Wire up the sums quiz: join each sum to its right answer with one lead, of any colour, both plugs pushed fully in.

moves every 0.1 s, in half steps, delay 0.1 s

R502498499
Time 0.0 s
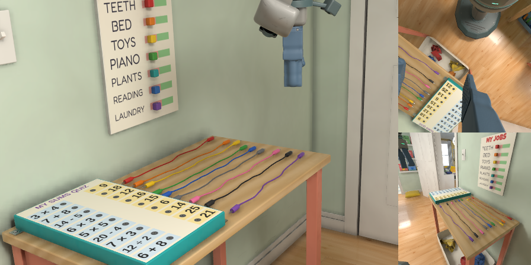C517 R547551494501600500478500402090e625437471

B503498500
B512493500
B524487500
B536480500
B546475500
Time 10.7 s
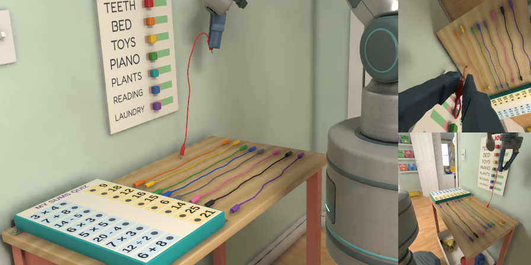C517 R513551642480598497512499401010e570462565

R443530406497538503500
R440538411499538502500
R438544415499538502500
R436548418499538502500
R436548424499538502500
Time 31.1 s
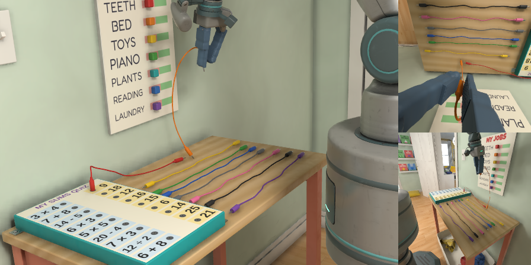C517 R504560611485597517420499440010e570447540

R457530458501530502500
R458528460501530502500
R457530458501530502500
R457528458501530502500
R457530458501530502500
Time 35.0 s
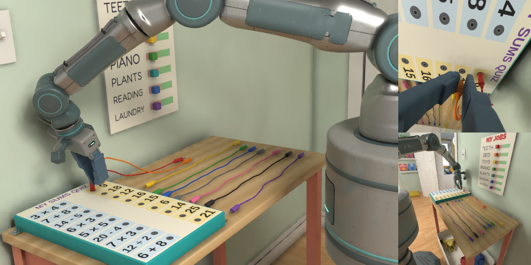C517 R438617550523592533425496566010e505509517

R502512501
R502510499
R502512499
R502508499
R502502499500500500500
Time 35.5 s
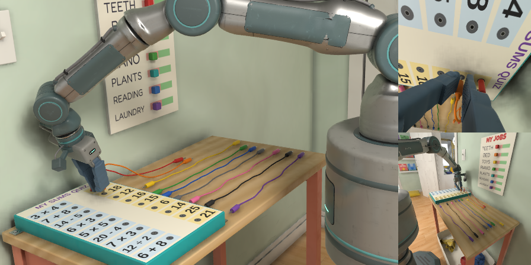C517 R438622550524592532425497566010e504513518

hold
hold
R502508499
R502512499
R500512500
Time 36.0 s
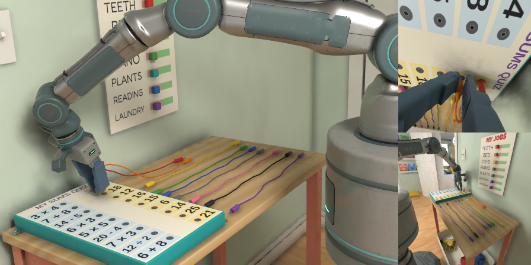C517 R438622550524592532425497566010e504514518

hold
R502502501
R502498501499500502510
R502498501501500502507
R502498501500500500500
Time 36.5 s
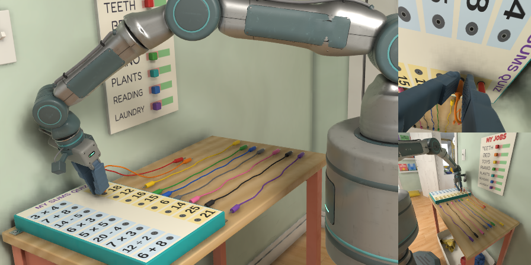C517 R438623550525592532425497566010e504515518

hold
hold
R502498501501500502500
hold
hold
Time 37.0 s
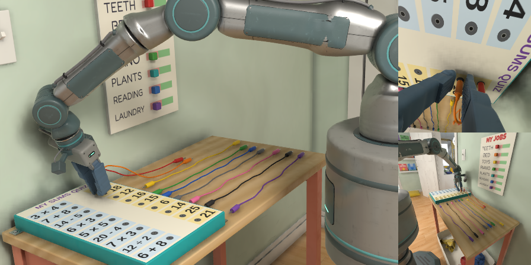C517 R438623550525592532425497566017e504515518

R504496501500500500500
R514490513502500493500
R523482525505500486500
R523484525
R516490514503500495500
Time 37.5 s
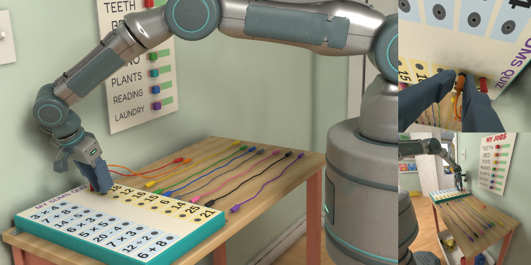C517 R440622552528590533425499566017e504515519

R510494506
R504496499
hold
R502498499500500500483
hold
hold
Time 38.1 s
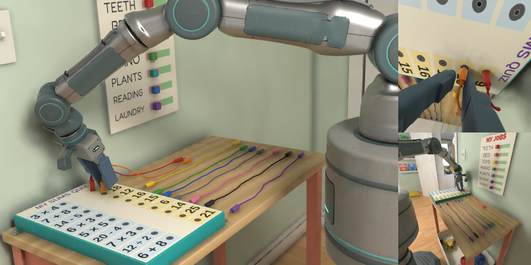C517 R442621554530589534425500566017e504515519

R504496499
hold
hold
R502502499
R502510499
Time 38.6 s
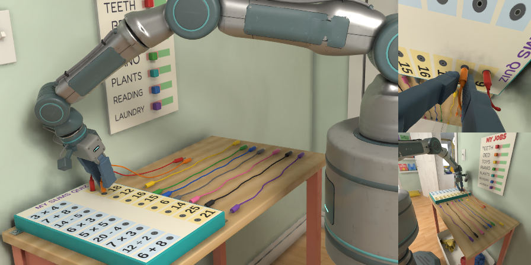C517 R442621554531589534425500566011e504515519

R502518499
R502528499
R502530499
hold
hold
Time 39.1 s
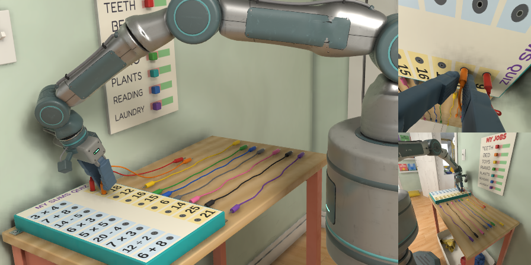C517 R442622554531589534425501566011e504517519

R502512501
R502504499501500502510
R500502500501500502507
hold
hold
R504490499
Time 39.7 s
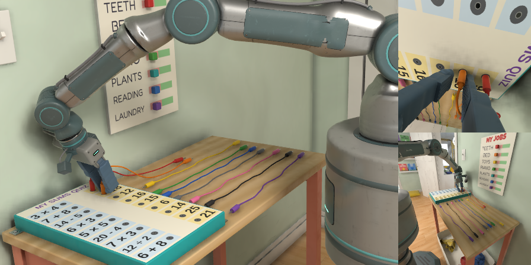C517 R442623554530589534425500566020e504517519

R502472499497500505500
R498448499490500509500
R503424497482498517500
R516418491475496523500
R536426488474496526500
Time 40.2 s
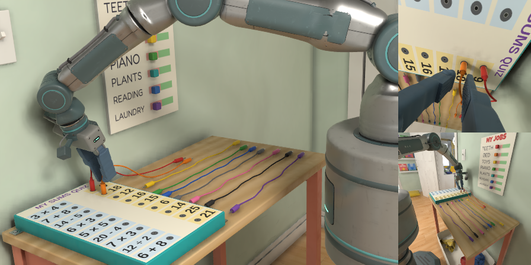C517 R441615554524593528425500566018e507505521

R552444484475496523500
R566466482475498523500
R573482480475496523510
R578492481475496523500
R576496481475496521500
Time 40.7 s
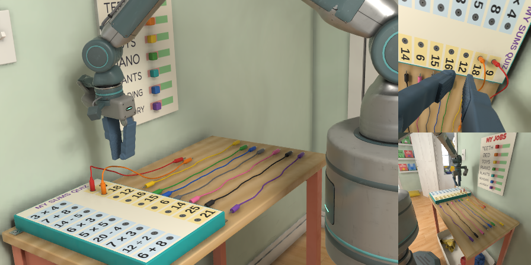C517 R455602550502600507423497563020e524475526

R568498484476496519500
R558498486479496516500
R550498486483498513500
R546498487483498513500
R542496488485496512500
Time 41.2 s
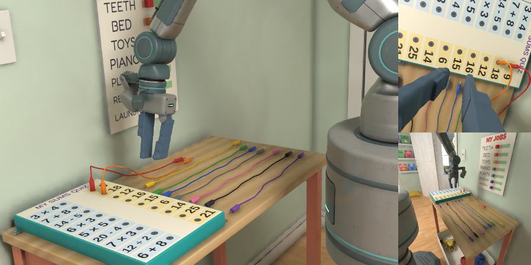C517 R471602546486598488421496562028e536464531

R542496488487496512500
R541496489487496512500
R540498487487498512500
R542498488485498512500
R544498488485496512500
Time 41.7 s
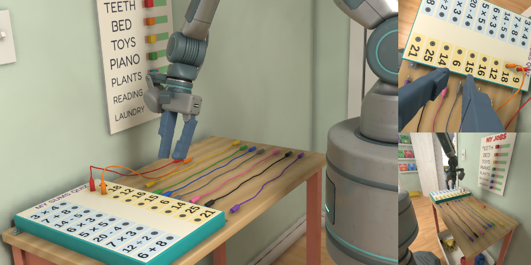C517 R482602543476594476420495560028e543460535

R548498487483496513500
R552498486483496513500
R558498484481496515500
R564498483478494518500
R574500482475494521500
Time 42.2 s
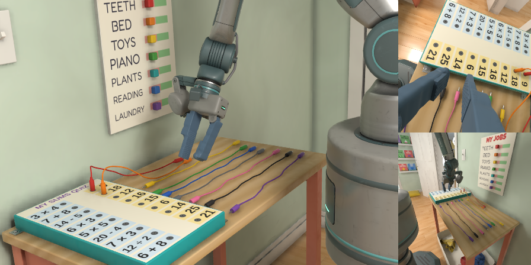C517 R494602540466586461419494559028e549459542

R580506480473494522500
R580520480471492524500
R573538480469492525500
R556560485469492523500
R536574488469492523500
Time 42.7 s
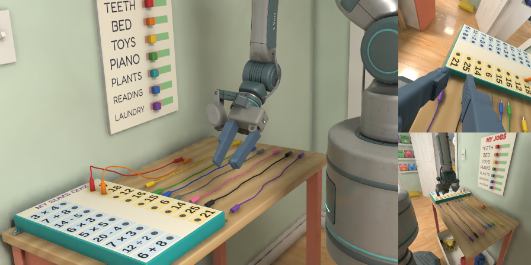C517 R513606536453565440418492556028e554470563

R517572493472492520500
R507560496478494516500
R503546495487496512500
R501534498491498506500
R501516498
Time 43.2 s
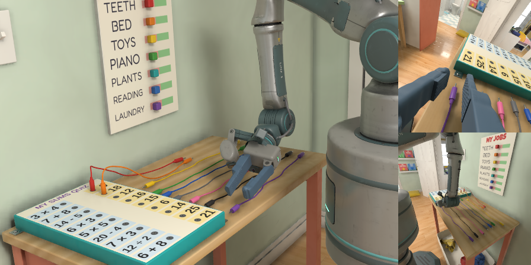C517 R518622534448541425416490554028e552500584

R501504498498500501500
hold
hold
hold
hold
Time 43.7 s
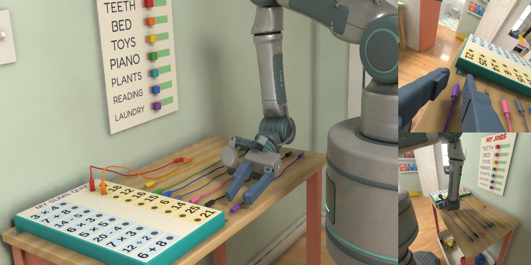C517 R518625534447539424416491553028e551504585

hold
R499498496
hold
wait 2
R501504498500498500490
R501510496
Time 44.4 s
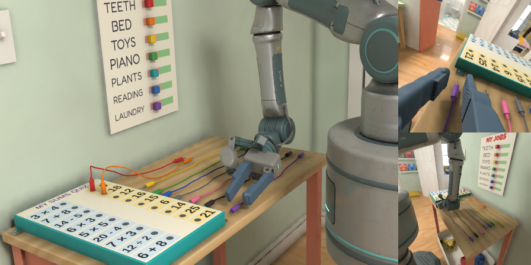C517 R518625534448539424416491553028e551504585

R500516494500498500500
R500518494
R499518496
R499514498
R499508498
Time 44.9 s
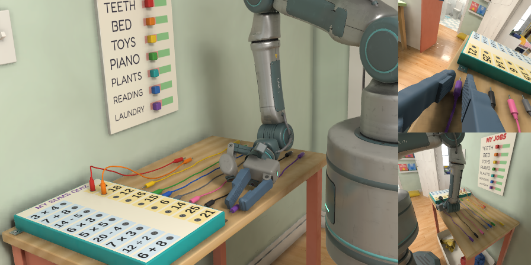C517 R517630533449539423415491552018e549509586

hold
R501502498502500499482
hold
hold
hold
hold
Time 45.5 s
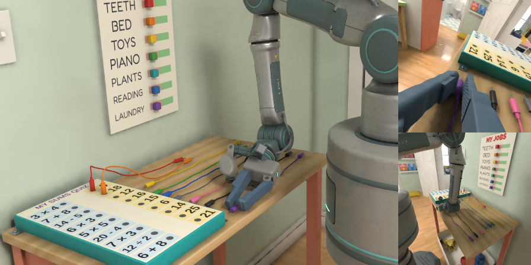C517 R518630533449539423415491552011e549510586

hold
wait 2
R498486499505502495500
R498472499511504489500
R499464496517504479500
R499462496521504471500
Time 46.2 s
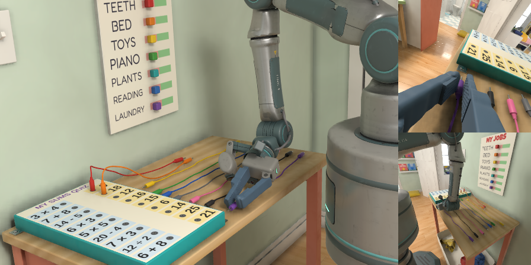C517 R517628533449543425416492553010e549504584

R495462495525504468500
R494464493525504468500
R494466491525504468500
R491466488525502468500
R487470481527502470500
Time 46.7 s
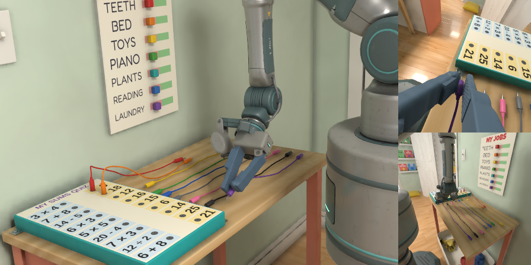C517 R516619532462569439417504556010e546479566

R482478474528502472500
R481486470526500474500
R481490470524500475500
R482494474521500480500
R485494477520500482500
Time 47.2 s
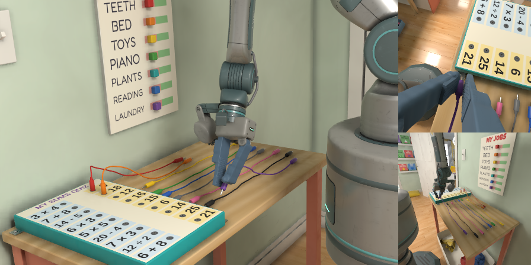C517 R511614526481589458420511558010e542464542

R488496478519500485500
R488498480517500487500
R491500482515500488500
R492498486514500490500
R492498486514500490500
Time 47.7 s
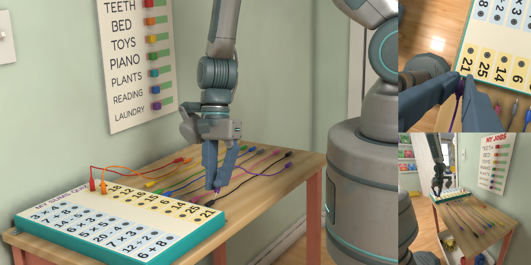C517 R508614521494596473421511560010e539461528

R492498488514500492500
R492498488512502492500
R492498488512502492500
R495500489512500492500
R495500489512500492500
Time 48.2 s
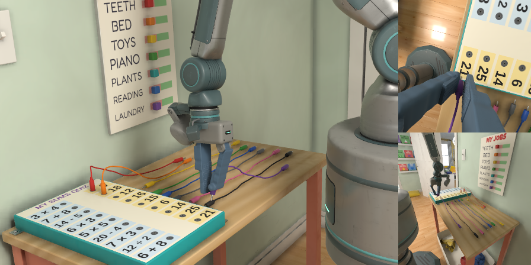C517 R505614518501599485422510562010e537460520

R492498488512500492500
R492498488514502492500
R492500486516502491500
R492500486516502491500
R489500484518500491500
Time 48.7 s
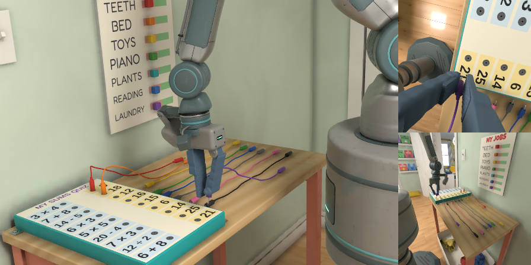C517 R503614515508600497423508563010e534461512

R488500485522502490500
R487502481526502489500
R484502478529502486500
R484504479528504488500
R487504481524504489500
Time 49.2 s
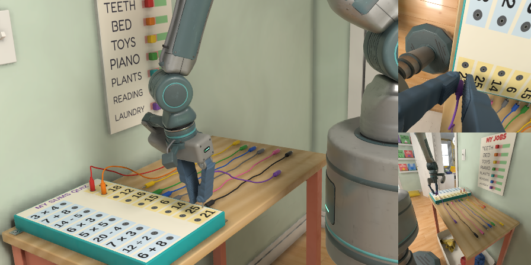C517 R499615510518597518424502565010e529466501

R490504486519502493500
R493502489513502494500
R496500495
R500498500502500499500
hold
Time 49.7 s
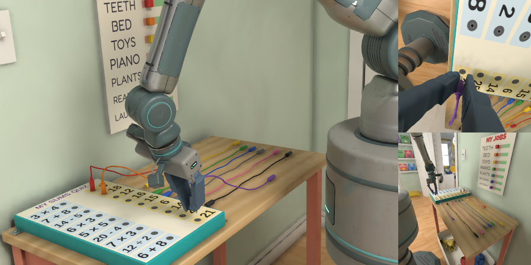C517 R496617507524592532425497566010e524472493

hold
hold
hold
R502498501
R503498503
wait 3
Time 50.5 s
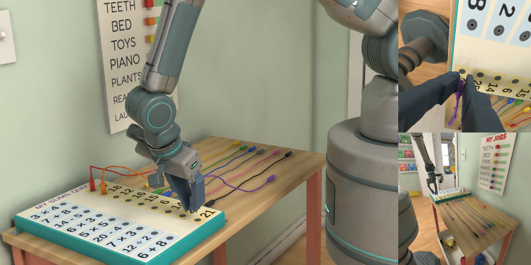C517 R496617507524592532425497566010e524472493

R504508501498500499500
R504518501497500497500
R502520501497500497500
R501514502
R502510501
R502510501
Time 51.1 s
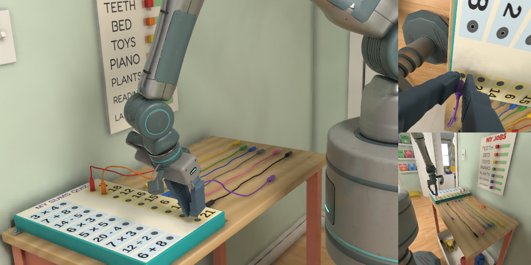C517 R496620507526592530425499566010e522475493

R502508499
hold
hold
hold
R501506502
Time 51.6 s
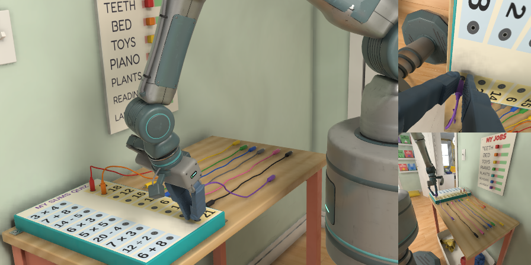C517 R496622507526592530425499566010e521476493

R501512502
hold
hold
R501500502
R501498502499500502510
R501496502499500502508
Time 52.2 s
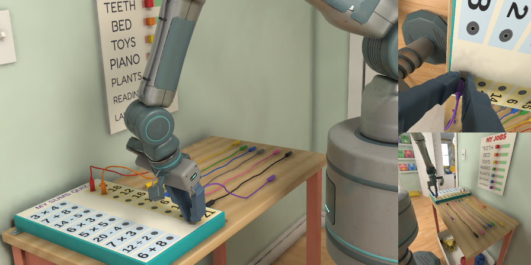C517 R496623507526592530425500566010e520477493

hold
hold
R505496503502500499500
R514490515505500495500
R524484527508500490500
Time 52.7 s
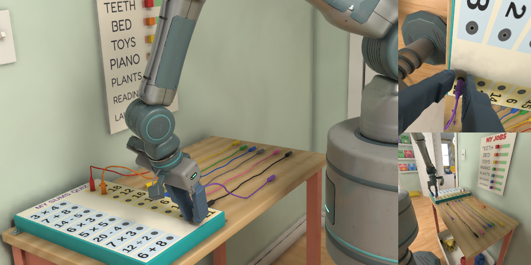C517 R496623507526592530425499566018e521477493

R521484525506500492500
R514490515
hold
R505498503
hold
